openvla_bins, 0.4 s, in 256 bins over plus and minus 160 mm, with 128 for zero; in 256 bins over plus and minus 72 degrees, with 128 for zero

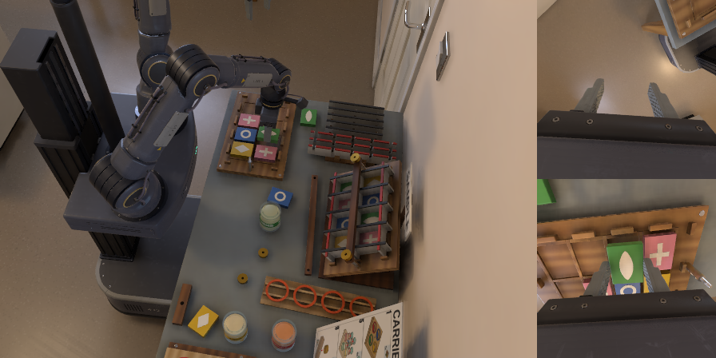R 1 -145 1514, -7 60 80, -16 78 -60, 48. L -32 -531 1577, -2 56 83, -72 57 -40, 65. Base. Camera 1245, 1 -55 -83

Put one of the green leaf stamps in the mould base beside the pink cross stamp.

127 131 134 128 128 128 89 128 128 128 128 128 128 151 128 128 128
